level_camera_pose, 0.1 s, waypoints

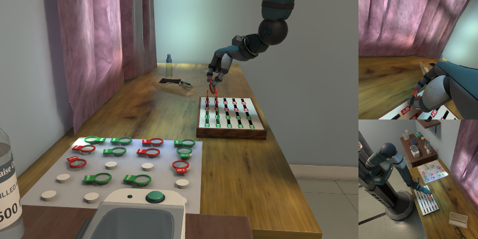R 104 225 1019, -43 90 3, -38 -22 90, 8, tips 15 31 124, 15 63 125, 7 45 63. Base. Camera 354, 0 33 94, 100 0 0
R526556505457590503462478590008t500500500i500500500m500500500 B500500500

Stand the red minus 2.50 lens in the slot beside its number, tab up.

R538559526446584506496490599000t501511497i502491498m500500501
